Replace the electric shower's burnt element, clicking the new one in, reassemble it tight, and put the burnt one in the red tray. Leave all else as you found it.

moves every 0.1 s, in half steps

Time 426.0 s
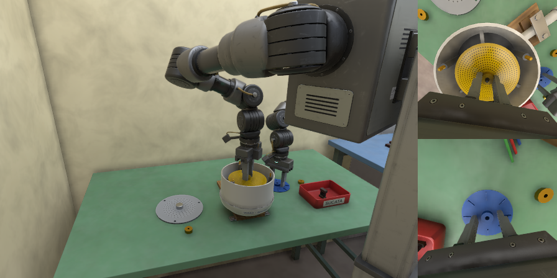C520 R577650502500600500428500569042e611540536 L535617458500600500559500581023e483519448

R501502499500500500460
R500502500500500500469 L501502499
hold
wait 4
L500500500500500500519
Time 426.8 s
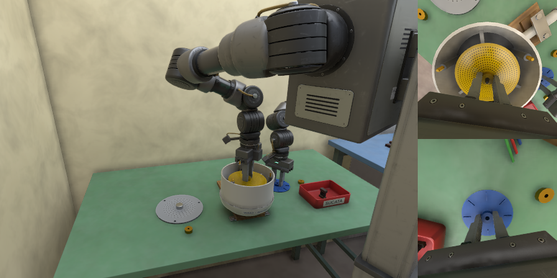C520 R577650502500600500428500569024e611540536 L536618457500600500559500581023e483519447

hold
hold
R500500500 L500496500
R500486500 L499478499
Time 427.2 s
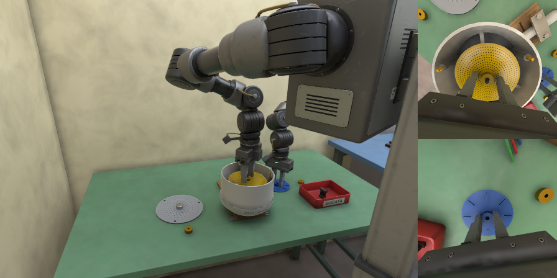C520 R577650502500600500428500569024e611540536 L536618457500600500559500581042e483519447

R499466499500496500500 L499456499
R493436493500488500500 L497438500500494500500
R487414485500482500500 L492432500500488500500
R479398476500480500500 L466446500500476500500e467448482
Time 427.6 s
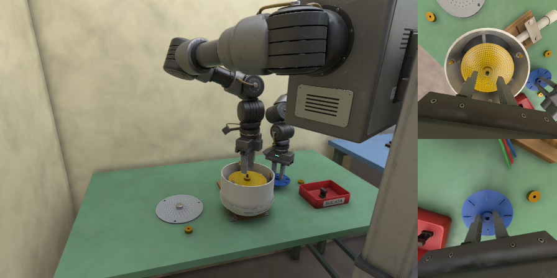C520 R576639501500600500423500564024e609533538 L535607458500600500556500583042e481511448

R473392471500478500500 L435468501500466500500e446458461
R466394464500476497500 L405490502500460500500
R460396458500476497500 L388500503500458500500
R456400454500478497500 L383506503500456500500
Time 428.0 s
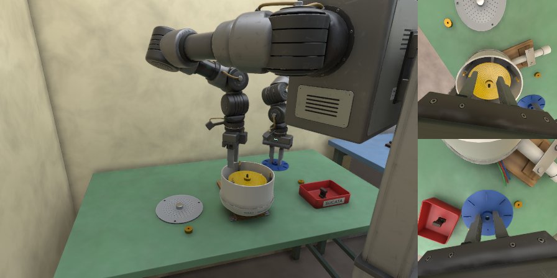C520 R569618494500600500414500551024e599519538 L519603458500600500533500594042e469505437

R453408448500478500500 L385512503500458500500
R444432437500478500500e419446457 L393526504500458500500
R433458426500476500500e407464440 L398544504500458500500
R424480417500478500500e406482430 L411566502500458500500
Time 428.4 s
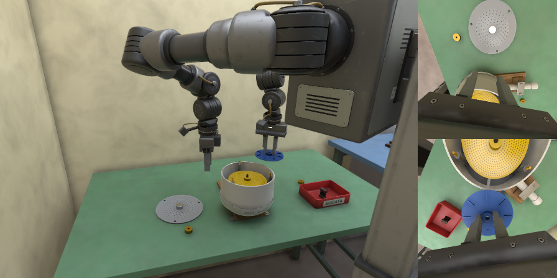C520 R559604482500600500407500538024e583508530 L497608459500600500504500600042e459508423

R418494415500478500500 L421584501500458500500
R421502415500478500500 L431590502501458501500
R424508417499476501500 L436594502501458501500
R437508430499478501500 L442594502501458501500e508562489
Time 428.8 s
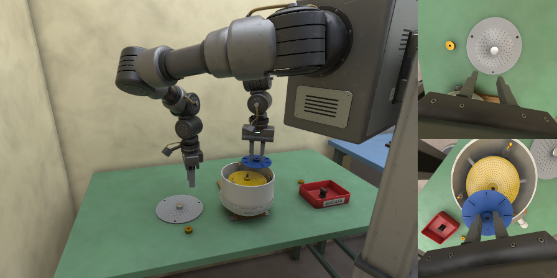C520 R543604466500600500403500523024e567508514 L482625459501600500476500597042e457520417

R451506447499478501500 L446594503501458501500
R470504468500478500500 L458578503501458501500
R484504482500478500500 L467562502501458501500
R494502492500486500500 L482536502500458500500
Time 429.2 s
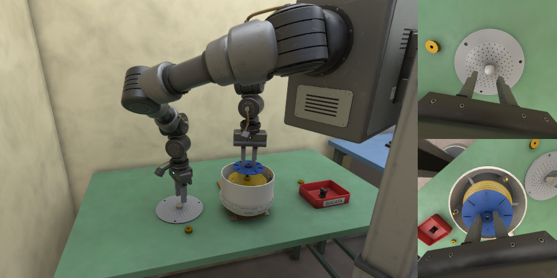C520 R535605458500600500400500508024e560509506 L473641459500600500449500586042e459531416

L490520502500460500500
R501498501 L499506501500474500500
L500502500501488501500
hold
